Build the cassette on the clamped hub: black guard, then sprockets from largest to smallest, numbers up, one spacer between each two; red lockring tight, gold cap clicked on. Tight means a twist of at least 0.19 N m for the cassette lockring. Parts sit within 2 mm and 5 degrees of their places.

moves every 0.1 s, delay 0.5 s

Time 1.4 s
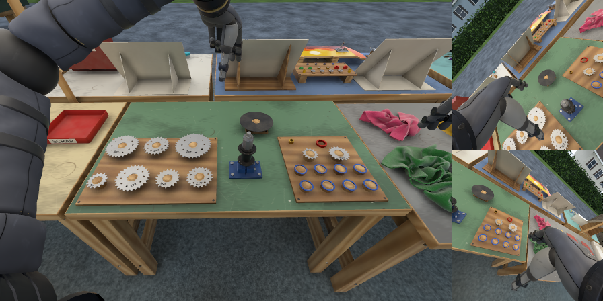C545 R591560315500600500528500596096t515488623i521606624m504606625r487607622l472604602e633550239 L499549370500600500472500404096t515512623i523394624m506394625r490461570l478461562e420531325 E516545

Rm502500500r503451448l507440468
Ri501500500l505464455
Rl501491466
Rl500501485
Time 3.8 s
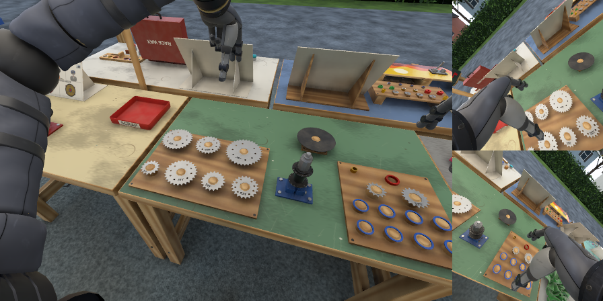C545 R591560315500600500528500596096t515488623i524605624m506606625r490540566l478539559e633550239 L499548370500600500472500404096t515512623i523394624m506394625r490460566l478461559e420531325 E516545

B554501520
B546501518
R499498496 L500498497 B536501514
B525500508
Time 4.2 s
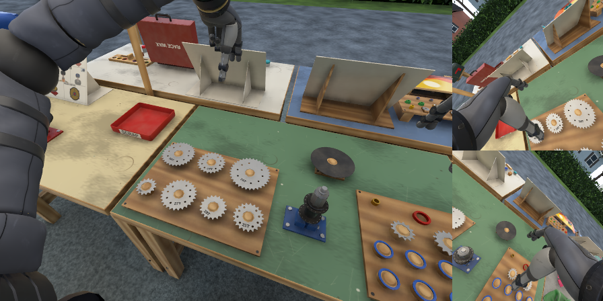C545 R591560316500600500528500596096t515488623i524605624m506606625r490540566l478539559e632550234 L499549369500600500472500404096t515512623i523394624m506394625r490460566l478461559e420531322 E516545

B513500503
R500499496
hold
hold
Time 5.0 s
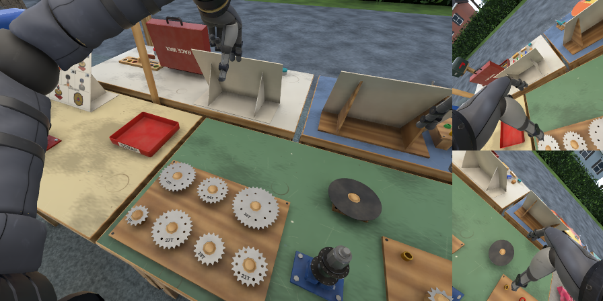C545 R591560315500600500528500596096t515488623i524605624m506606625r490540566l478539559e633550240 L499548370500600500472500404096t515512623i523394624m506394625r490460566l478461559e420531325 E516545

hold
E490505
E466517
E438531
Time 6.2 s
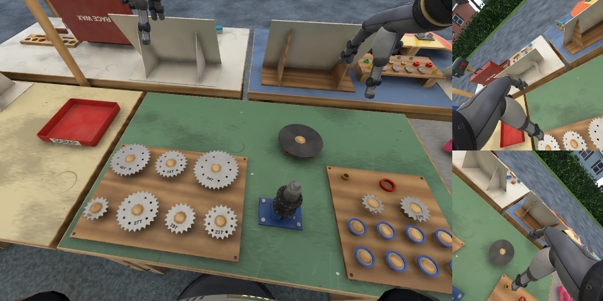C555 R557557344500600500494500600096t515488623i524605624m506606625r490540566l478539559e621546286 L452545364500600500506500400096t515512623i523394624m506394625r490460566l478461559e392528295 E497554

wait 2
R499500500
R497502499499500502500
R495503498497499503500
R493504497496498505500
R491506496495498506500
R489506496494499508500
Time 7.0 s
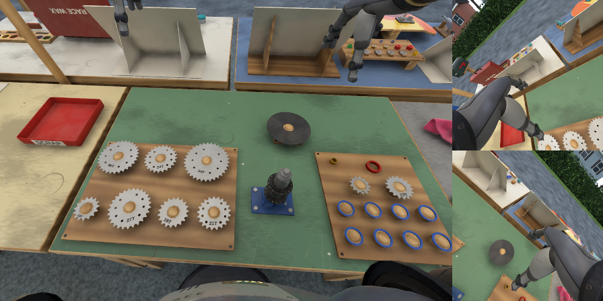C555 R554557346500600500492500600096t515488623i524605624m506606625r490540566l478539559e620546289 L449545363500600500509500400096t515512623i523394624m506394625r490460566l478461559e391527293 E495555

R486506495493499510500e501502499
R484507493491498511500e501499498
R482507492490498513500
R481505491489499515500
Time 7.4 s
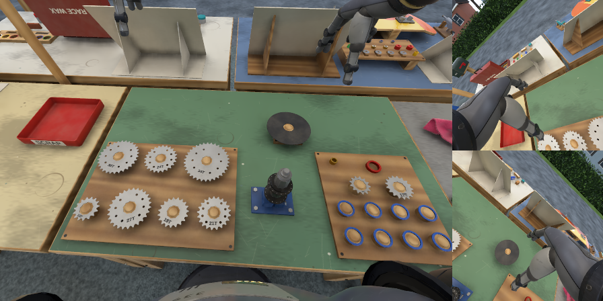C555 R550559344492599493489506599096t515488623i524605624m506606625r490540566l478539559e620547289 L449545363500600500509500400096t515512623i523394624m506394625r490460566l478461559e391527293 E495555

R479503490487500516500e499503500
R478501490486500518500e501504499
R477498490485501519500e501505500
R477494490483502521500e501504499
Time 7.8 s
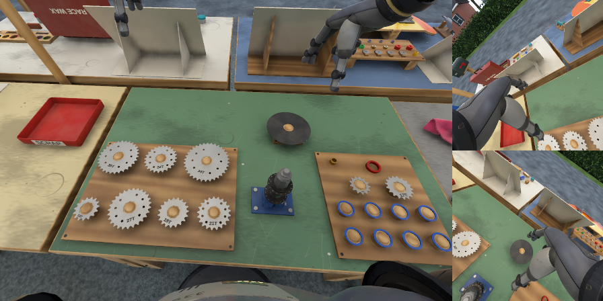C555 R543561341477595481485516598096t515488623i524605624m506606625r490540566l478539559e620548289 L449545363500600500509500400096t515512623i523394624m506394625r490460566l478461559e391527293 E495555

R477490490481503522500e502506498
R478486493479505523500e501507499
R480482496478506524500e501508499
R483478500476507525500e501508498
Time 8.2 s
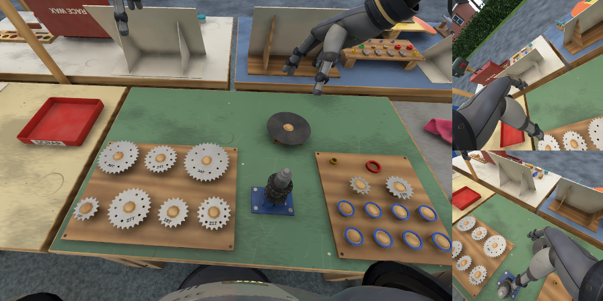C555 R530561335450576459478534591096t515488623i524605624m506606625r490540566l478539559e620550289 L449545363500600500509500400096t515512623i523394624m506394625r490460566l478461559e391527293 E495555

R486475505474508526500e501508498
R490473512472510527500e500507499
R496472519470511527500e501508498
R502472526468512527500e500508499
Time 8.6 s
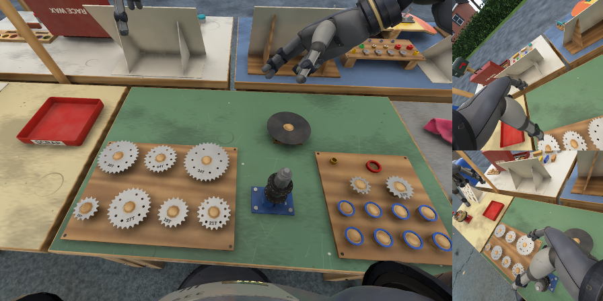C555 R520552332425537445469553579096t515488623i524605624m506606625r490540566l478539559e620552289 L449544363500600500509500400096t515512623i523394624m506394625r490460566l478461559e391527293 E495555

R508475533466513527500e502508496
R515478541465514527500e501508497
R522485548463515527500e501508497
R528495552461515528500e501509497
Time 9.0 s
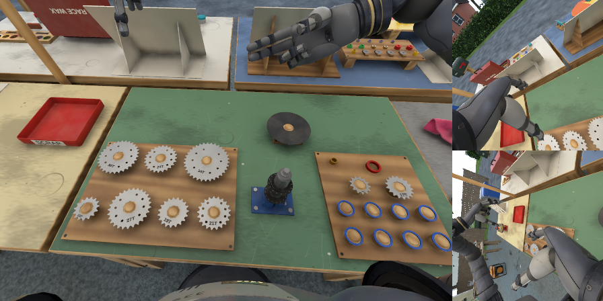C555 R516540337413487452456567560096t515488623i524605624m506606625r490540566l478539559e621556289 L449545363500600500509500400096t515512623i523394624m506394625r490460566l478461559e391527293 E495555

R534505556460516528500e501511496
R540516559459517527500e501510496
R545528557457516527500e501509496
R548541553457516527500e501508496
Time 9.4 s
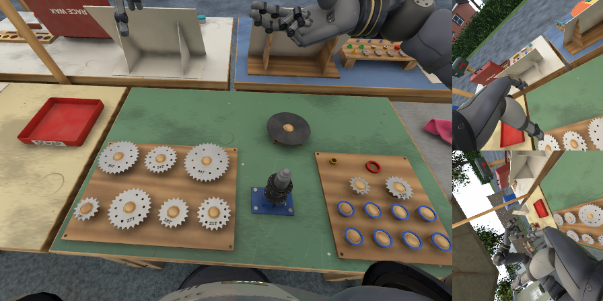C555 R523528357424436492437570533096t515488623i524605624m506606625r490540566l478539559e621560288 L449545363500600500509500400096t515512623i523394624m506394625r490460566l478461559e391527293 E495555

R549554548456517527500e501508496
R549565540455517528500e501510495
R547572533455518528500e499509498
R539563529458519524500
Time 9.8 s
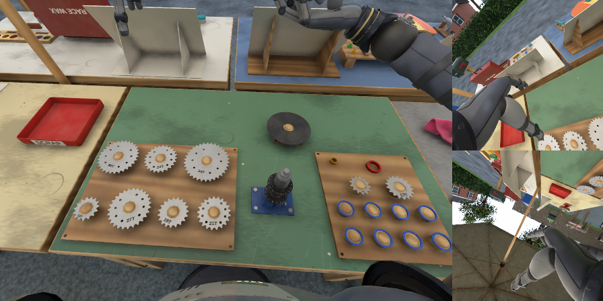C555 R544537388466429561413549509096t515488623i524605624m506606625r490540566l478539559e621564286 L449545363500600500509500400096t515512623i523394624m506394625r490460566l478461559e391527293 E495555

R526542525465519517500
R517524520470518512500
R511517515472517511500
R508515508473516511500
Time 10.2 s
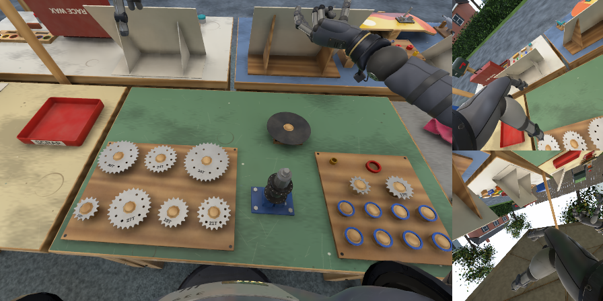C555 R565564405504473596402519510096t515488623i524605624m506606625r490540566l478539559e621567285 L449545363500600500509500400096t515512623i523394624m506394625r490460566l478461559e391527293 E495555

R506515502474515511500
R503514496474515510500
R499512490474515510500
R500509485474513509500e486496515
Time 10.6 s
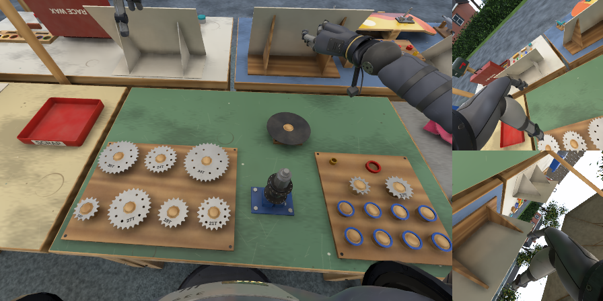C555 R575581414532525592405507531096t515488623i524605624m506606625r490540566l478539559e616569291 L449545363500600500509500400096t515512623i523394624m506394625r490460566l478461559e391527293 E495555

R516507478474510506500e492497509
R542504469474503503500e505492497
R557501463477495503500e514491488
R547502461482488507500
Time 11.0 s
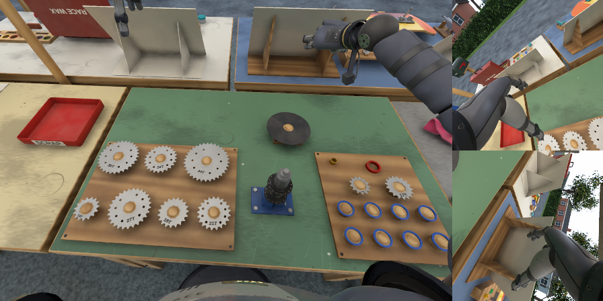C555 R577590411543567561414509551096t515488623i524605624m506606625r490540566l478539559e610567299 L449545363500600500509500400096t515512623i523394624m506394625r490460566l478461559e391527293 E495555

R520508466485485512500
R493513474487485515500
R476514479488486517500e498504501
R473512481489488517500e498502502
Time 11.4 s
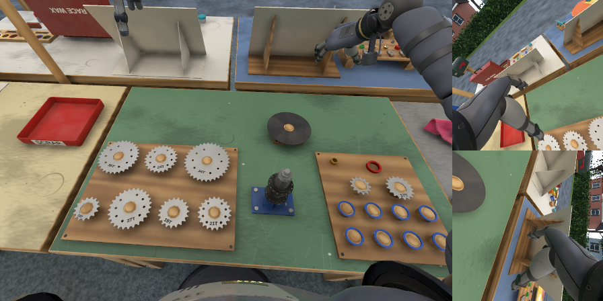C555 R592592398540585534415522547096t515488623i524605624m506606625r490540566l478539559e611564298 L449545363500600500509500400096t515512623i523394624m506394625r490460566l478461559e391527293 E495555

R476508482491489517500e498502502
R479505483493490518500e498504501
R481502485495491517500e499504500
R483500487496491516500e498504501
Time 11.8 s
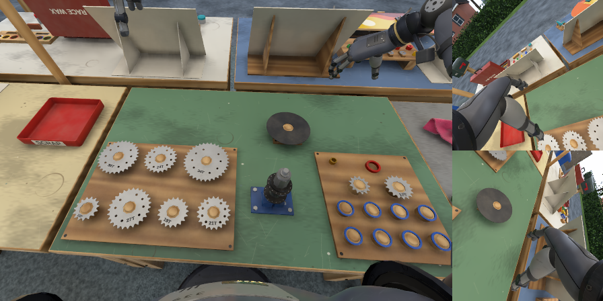C555 R590597383510598520402506521096t515488623i524605624m506606625r490540566l478539559e613565296 L449545363500600500509500400096t515512623i523394624m506394625r490460566l478461559e391527293 E495555

R485498489496492515500e497503502
R487496490497493514500e497504502
R490495491498494513500e497505502
R491495492498495512500e498503501
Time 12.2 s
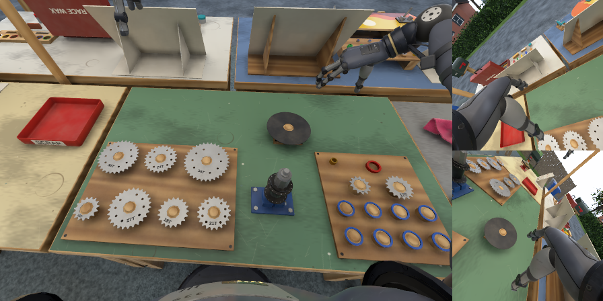C555 R580599377485598511402484508096t515488623i524605624m506606625r490540566l478539559e612566296 L449545363500600500509500400096t515512623i523394624m506394625r490460566l478461559e391527293 E495555

R492494494499496511500e499501500
R494494495499497510500e499501501
R496495496499497509500
R497496497500498507500
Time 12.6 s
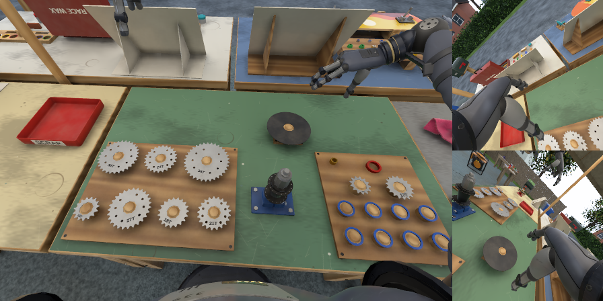C555 R574597372464593504407464498096t515488623i524605624m506606625r490540566l478539559e611568297 L449545363500600500509500400096t515512623i523394624m506394625r490460566l478461559e391527293 E495555

R497497497500498505500
R498498497500498504500
R499498499500499503500
hold
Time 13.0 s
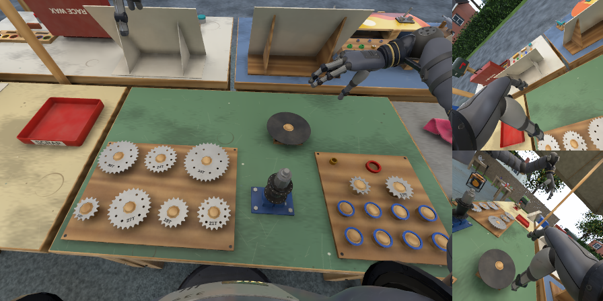C555 R570594369448586500415448494096t515488623i524605624m506606625r490540566l478539559e611569297 L449545363500600500509500400096t515512623i523394624m506394625r490460566l478461559e391527293 E495555

hold
R499508499t500502501i500496501m500498500 L506504500501503499500t500498501i500504501m500502500
R500516499t500510501i500486501m500489500 L513509500502507498500t500490501i500514501m500511500
R500520500t500511501i500486501m500488500e498505500 L519514500504511497500t500489501i500514501m500512500
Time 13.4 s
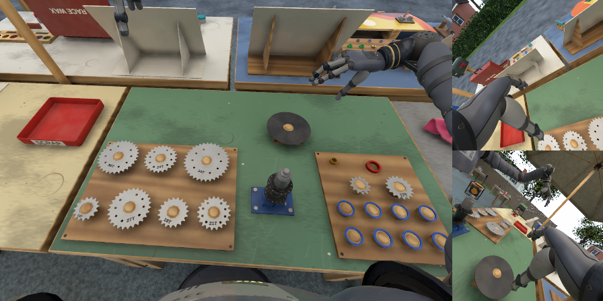C555 R569593369444583499418444492096t515488623i524605624m506606625r490540566l478539559e610570298 L449545363500600500509500400096t515512623i523394624m506394625r490460566l478461559e391527293 E495555

R500519500t500513501i500489500m500488500e498504501 L524517501505514496500t500487501i501511500m500512500
R500514500t500512500i500489500m500488500e498503500 L527519500505516496500t500488500i501511500m500512500
R500509500t500512500i500489500m500488500 L528520500505516496500t500488500i500511500m500512500
R500504500t500511500i500489500m500488500 L528520500505516495500t500489500i500511500m500512500
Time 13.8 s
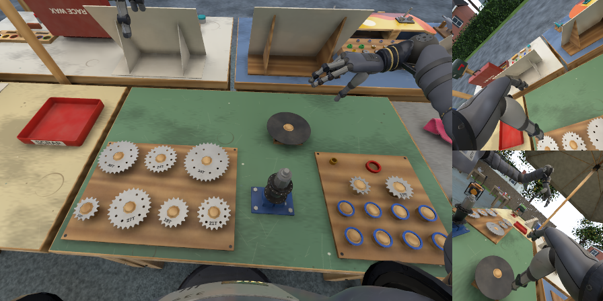C555 R569598368444583499418444492087t515495624i524595626m506599625r490540566l478539559e610571298 L453548363502600502501502400087t515505624i523405626m506401625r490460566l478461559e391529294 E495555

Rt500511500i500489500m500488500 L528520500505516495500t500489500i500512500m500512500
R500500500t500510500i500488500m500488500 L528520500505516495500t500490500i500512500m500512500
Rt500509500i500494500m500489500 L529520501505516495500t500491500i500506500m500511500
Rt500509500i500495500m500495500 L529520501505516495500t500491500i500505500m500505500
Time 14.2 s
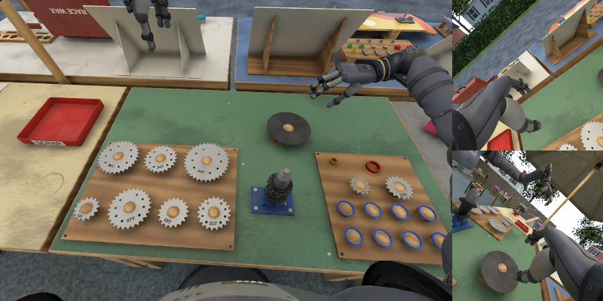C555 R569603368443582499418444492061t515508625i524582626m506585625r490540566l478539559e609573298 L463555364508599508481509402061t515492625i524418626m506415625r490460566l478461559e390536295 E495555

Rt500503500m500496500 L528520501506516495500t500497500m500504500e504519504
Rt500504500 L528521501506516495500t500496500e505516504
Rt500504499i500497499m500496499 L528521500505516495500t500496499i500503499m500503499e509518506
Rt500502500i500500499m500499500 L528520501505516495500t500498500i500500499m501500500
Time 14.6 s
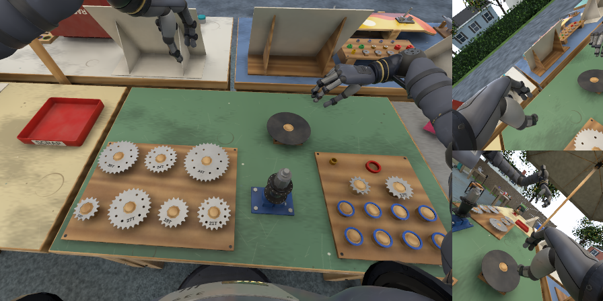C555 R569604368444583499418444492034t515521625i524569626m506570625r490540566l478539559e609573298 L477564364518598512458519411034t515479625i524431626m506430625r490460566l478461559e391545297 E495555

Rm500501500 L528520501505516495500i500499500
Ri500501500 L528520501505516495500m500499500
L528520501506516496500
L528520501506516496500
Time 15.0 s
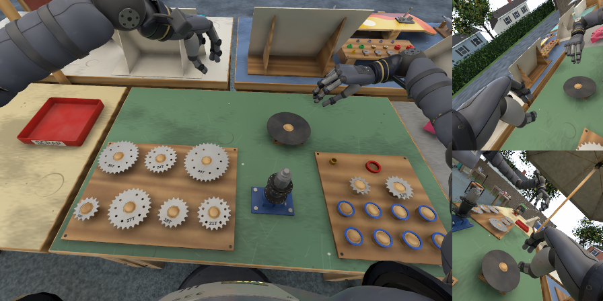C555 R569603368444583499418444492024t515527624i524566626m506566625r490540566l478539559e609573298 L490573365528595514439529426024t515473624i524434626m506434625r490460566l478461559e394553300 E495555

L528520501505516495500
L528520502505516495500
L528521502506516495500
L528521501506517496500
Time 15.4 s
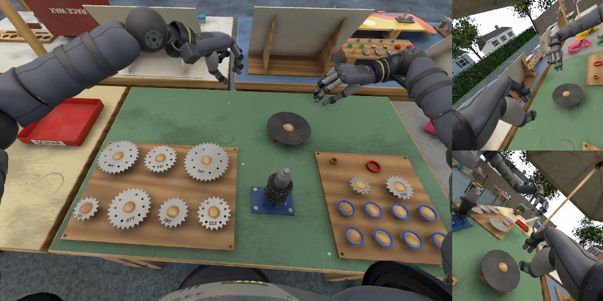C555 R569603368444583499418444492025t515527625i524566625m506567625r490540566l478539559e609573298 L503582365537592514425539446025t515473625i524433625m506433625r490460566l478461559e401562303 E495555

L528520502506516496500
L527518502505515496500
L524517501505513496500
L519514501504511497500
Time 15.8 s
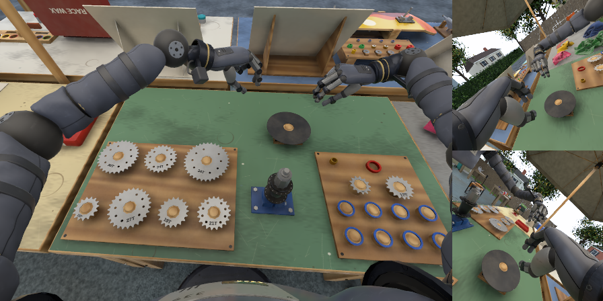C555 R569603368444583499418444492025t515527625i524566625m506567625r490540566l478539559e609573298 L516591366547588510418548469025t515473625i524433626m506433625r490460566l478461559e413574306 E495555

L515511501503509498500
L511508500502505499500
L508506500501502499500
L504503500501501500500
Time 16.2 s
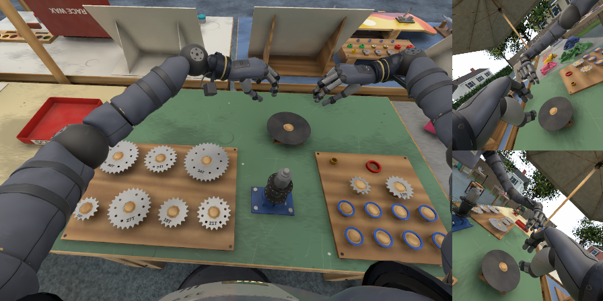C555 R569603368444583499418444492025t515527625i524566625m506567625r490540566l478539559e609573298 L529600367555583504417555495025t515473625i524433626m506433625r490460566l478461559e430582307 E495555

hold
L500499500500500500500
hold
R500501500 L499500500
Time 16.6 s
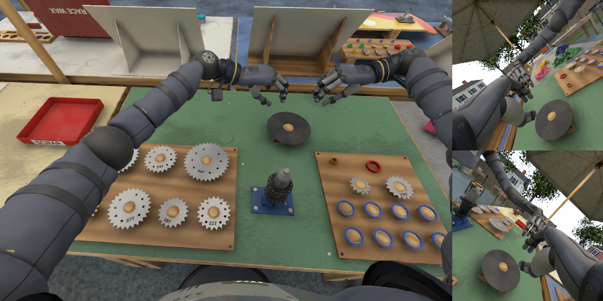C555 R569603368444583499418444492025t515527625i524566625m506567625r490540566l478539559e609573298 L534603367557582502418557502025t515473625i524433626m506433625r490460566l478461559e439583307 E495555

R500504500e500504500 L499504500e498502501
R500511500e501511499 L500512500e498509501
R500519500e501519499 L500519500e499518500
R500524500e500523500 L500524500e500523499
R500527500e498524500 L500527500e502525498
R500524500e499522500 L500524500e501522499
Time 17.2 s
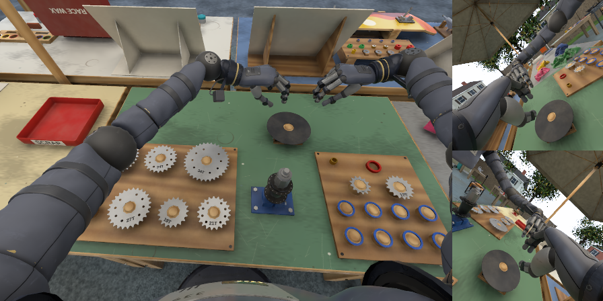C555 R569604368444583499418444492025t515527625i524566625m506567625r490540566l478539559e608574298 L534603367557582502418557503025t515473625i524433626m506433625r490460566l478461559e439583308 E495555

R499521500e500521500 L500521500e500520500
R499520500e501521499 L499520500e500520500
R500520500e500521499 L500519500e500521500
R500516500e502519499 L500516500e499519501
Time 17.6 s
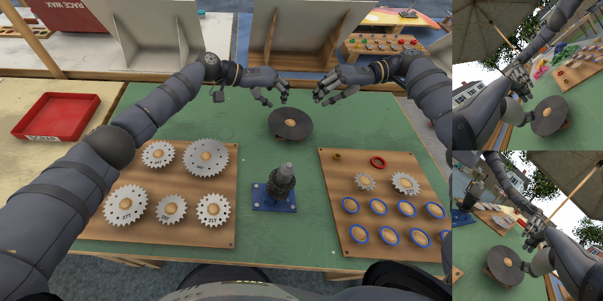C555 R569605368444583499418444492025t515527625i524566625m506567625r490540566l478539559e608575298 L534604367556583502417556503025t515473625i524433626m506433625r490460566l478461559e440585307 E495555

R500509500e502513499 L500509500e498513501
Le499505500
hold
hold
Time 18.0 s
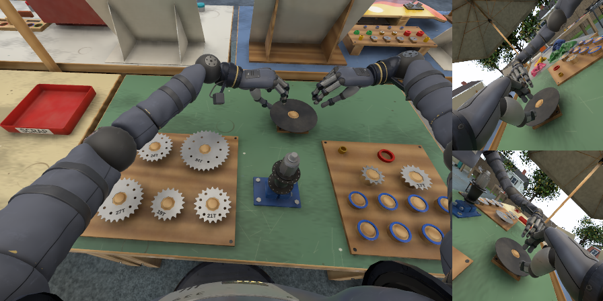C555 R569605368444583499418444492025t515527625i524566625m506567625r490540566l478539559e608575298 L534605367557582502418556503025t515473625i524433626m506433625r490460566l478461559e440585307 E495555

hold
hold
R500507500 L500507501
R499513500 L500513501
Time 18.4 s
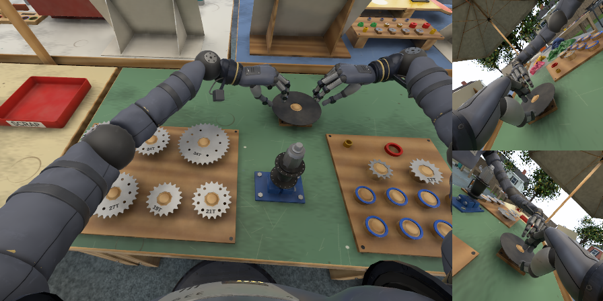C555 R569603369444583499418444492025t515527625i524566625m506567625r490540566l478539559e609573298 L534603367557582502418557503025t515473625i524433626m506433625r490460566l478461559e439582308 E495555

R499515501 L500516501
R499514501 L500514501
R498510500 L502510500
R496505499 L505506500e503497500
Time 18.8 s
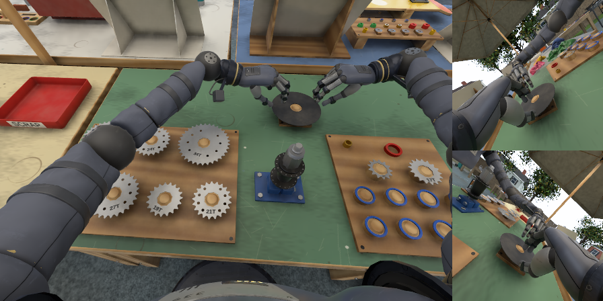C555 R569604369444583499418444492025t515527625i524566625m506567625r490540566l478539559e608573298 L534603367557582502418556503025t515473625i524433626m506433625r490460566l478461559e440583307 E495555

R494502499 L506503500e503494502
R493501499 L506501500e504495502
L504501500
hold
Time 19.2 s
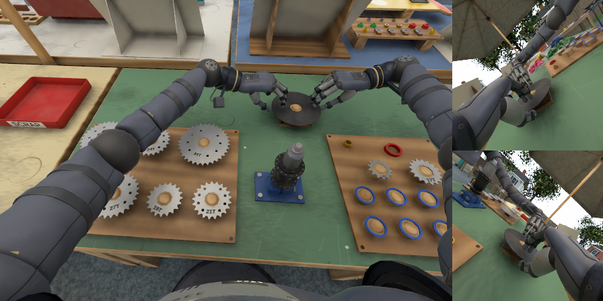C555 R569610369443582498418444492025t515527625i524566625m506567625r490540566l478539559e606575299 L534610368557582502418557503025t515473625i524433626m506433625r490460566l478461559e442585306 E495555

Lm500500501
Rt500506499i500497500 Lt500495500i500505500m500499501
Rt500506500 Lt500494500
Rt500505500i500499500 Lt500494500i500501500m500499500
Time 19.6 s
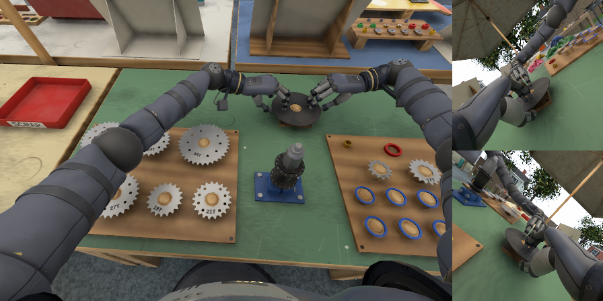C555 R566611369444583499418444492025t515527625i524566625m506567625r490540566l478539559e607576298 L537611368557582502418557503025t515473625i524433626m506433625r490460566l478461559e444583307 E495555

Rt500503499m500498500 Lt500496499i499503499m500503499
Rt500507498i499497499m500496499r500501498l501501498 Lt500492497i499506498m500505498r500500498l501499498
Rt501509497i499496499m500495498r500500497 Lr500500497
Rt501510497i499495499m500494498r500500497l501501497 Lr500500497l501500497
Rt501511497i500494499m500494498r500500497 Lt501492498r500500497l500500498
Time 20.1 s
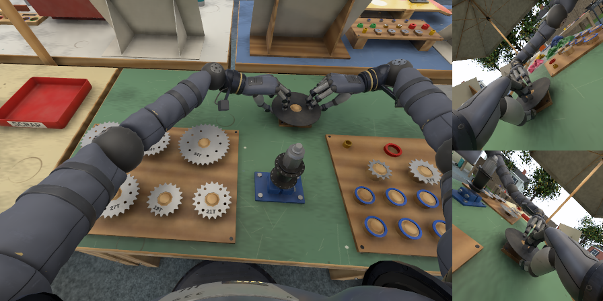C555 R566611369443582499418444492022t515530625i524566625m506567625r490540566l478539559e607576298 L537611368557582502418557503022t515471625i524434626m506432626r490460566l478461559e444583307 E495555

Rr500500497l500500498 Lt501491497i499506498m500504499r500500497l500500498
Rt500510497r500500497l500500498 Lt501489497i499507498r500500497l500500498
hold
Rr500500497l500501498 Lr500499497l501499498
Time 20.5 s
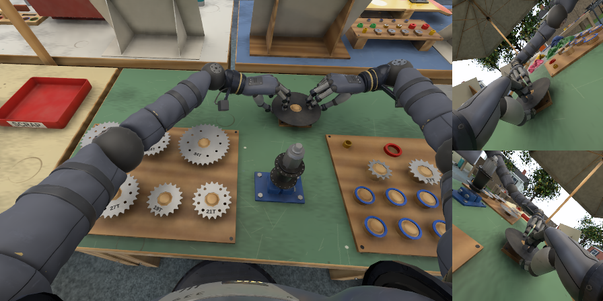C555 R566611369443582499418443492020t515531624i523565625m506566625r490540564l479540557e607576298 L537611368557582502418557503020t515470624i524435626m506435624r490460564l479460557e444584307 E495555

hold
Rr500501498l500501498 L500500500l500499498
R499498500e501496499 L500497500r499499498e500495501
R499492500e501490499 L500492500e500489501
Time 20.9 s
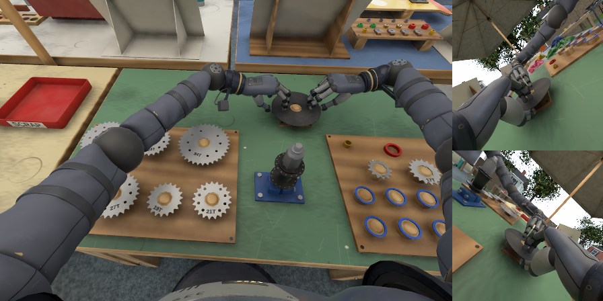C555 R566611369443582499418443492019t516531624i524564625m506565624r490540560l479540555e607576298 L537611368557582502418557503019t515469624i524435625m506435624r490460560l479461555e444584307 E495555

R500484501i499496499r499501499l500501499e501484499 L501484500i499505499m500504499r500499499l500499499e501483501
R499477500e502481499 L501478500e500480501
R499476500e503480498 L500476500r500499499e499479501
R499480500m500496500r500501499e501482499 L500480500e500481500
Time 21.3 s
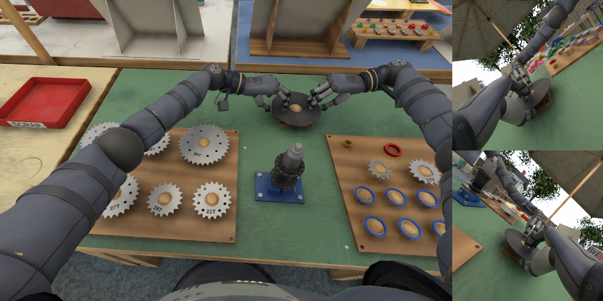C555 R566611369443582499418443492019t515531624i524564625m506565624r490541558l478541552e607576298 L537611368557582502418557503019t515469624i524436625m506435624r490459558l479459552e443583307 E495555

R499482500e500482499 L500483500e500481500
R499483500e500482499 L500484500e500481500
R499482500e501481499 L500482500e500481500
R499482500e501482499 L501482500e501481500
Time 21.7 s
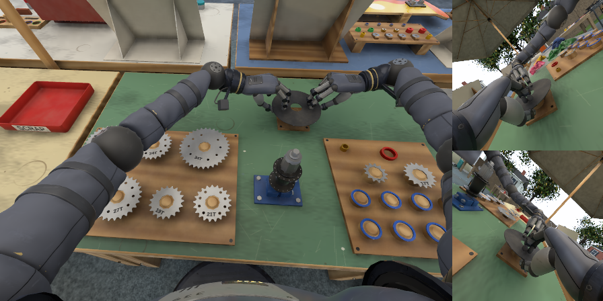C555 R566609369443582499418443492019t515530624i524563625m506565624r490542557l478542551e607574298 L537609368557582502418557503018t515470624i523437625m506435624r490458557l478458551e443582308 E495555

R500484500e500483499 L501484500e501482500
R500484500500500499500e500483499 L500483500e500482500
R499484500e500482499 L500483500e500481500
R499483500e500481499 L500483500e500480500
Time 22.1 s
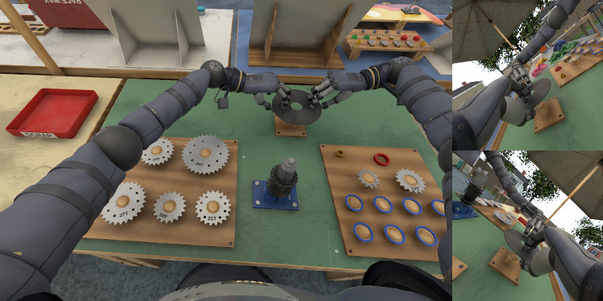C555 R566609369443582499418443492018t515530624i523562625m506565625r490542556l478542551e607575298 L537609368557582502418557503018t515470624i523437625m507436624r490458556l478458551e443582307 E495555

R499481499e501481499 L500481499e500480500
R499481500e501480499 L501481500e500480500
R500483500e500481500 L501483500e501481500
R500484500e500482500 L501483500e501481500
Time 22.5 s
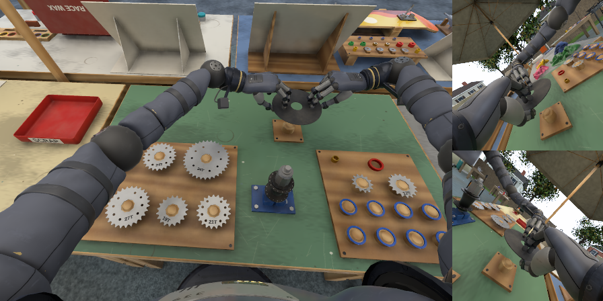C555 R566609369443582499418443492018t515530624i523562625m506565625r490542556l478542551e607576298 L537609368557582502418557503018t515470624i523437625m507436624r490458556l478458551e443583307 E495555

R499486500e499483500 L500486500e501482500
R499491500e499486500 L500491500e501486499
Re500493500 Le501492499
hold
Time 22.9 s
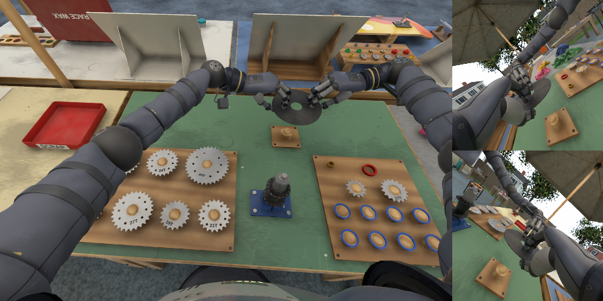C555 R566609369443582499418443492018t515530624i523562625m506565625r490542556l478542551e607576298 L537609368557582502418557503018t515470624i523437625m507436624r490458556l478458551e443583307 E495555

hold
hold
hold
R497498493 L498498493
